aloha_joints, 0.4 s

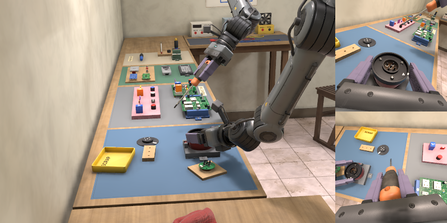R joints 41 54 -125 119 51 -44 -129, 314 -183 188, 67 22 -71, 32 -95 0, 33. L joints 21 28 -99 62 28 26 -137, 342 30 59, 42 -85 -32, -89 -45 1, 81. Torso joints 669. Base. Camera 505 1176 544, -5 -94 -33, -100 7 -4
[0.371, 0.491, -1.721, 1.082, 0.484, 0.446, -2.394, 0.86, 0.720, 0.941, -2.189, 2.077, 0.895, -0.772, -2.248, 0.35, 0.669, 0.000, 0.000, 0.000]

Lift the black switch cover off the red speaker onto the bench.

[0.370, 0.488, -1.720, 1.075, 0.484, 0.449, -2.394, 1.00, 0.719, 0.937, -2.191, 2.075, 0.898, -0.769, -2.254, 0.21, 0.669, 0.000, 0.000, 0.000]
